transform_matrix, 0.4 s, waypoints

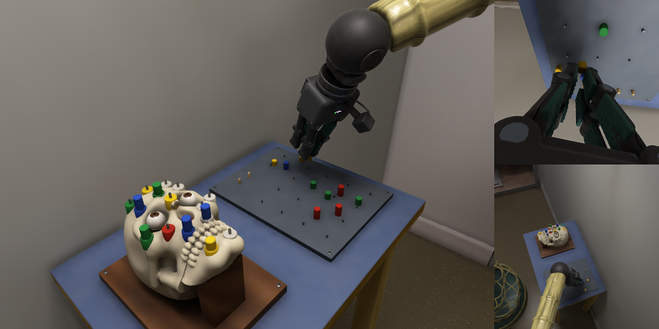R 676 -173 75, 43 -3 -90, 5 100 0, 10. Camera 240 244 414, 71 -46 -54, -57 -82 -5
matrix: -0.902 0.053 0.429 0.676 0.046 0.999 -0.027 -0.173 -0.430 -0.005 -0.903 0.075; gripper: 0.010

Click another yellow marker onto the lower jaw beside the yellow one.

matrix: -0.905 -0.055 0.422 0.608 -0.049 0.998 0.024 -0.056 -0.423 0.001 -0.906 0.130; gripper: 0.000
